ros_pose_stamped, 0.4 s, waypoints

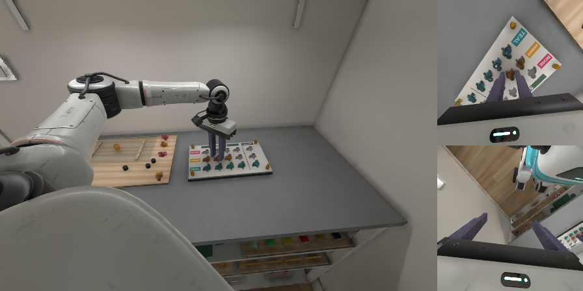R 293 -231 383, 0 0 -100, 0 100 0, 128. L 483 392 43, 0 0 -100, -12 99 0, 29. Base. Head 43 39. Camera 133 58 486, 57 53 -63, 68 -73 0
right_pose: {position: {x: 0.2926, y: -0.2314, z: 0.3831}, orientation: {x: 0.001, y: 1.000, z: 0.000, w: 0.000}}
right_gripper: {position: 0.1280}
left_pose: {position: {x: 0.4826, y: 0.3920, z: 0.0430}, orientation: {x: -0.061, y: 0.998, z: 0.002, w: 0.002}}
left_gripper: {position: 0.0291}
base: {forward: 0.0000, left: 0.0000, turn_left: 0.000}
head: {pan: 0.750, tilt: 0.681}

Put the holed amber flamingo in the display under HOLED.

right_pose: {position: {x: 0.2925, y: -0.2314, z: 0.3831}, orientation: {x: 0.001, y: 1.000, z: 0.000, w: 0.000}}
left_pose: {position: {x: 0.4688, y: 0.4000, z: 0.0705}, orientation: {x: -0.163, y: 0.986, z: 0.005, w: 0.016}}
left_gripper: {position: 0.0331}
base: {forward: -0.0001, left: 0.0000, turn_left: 0.000}
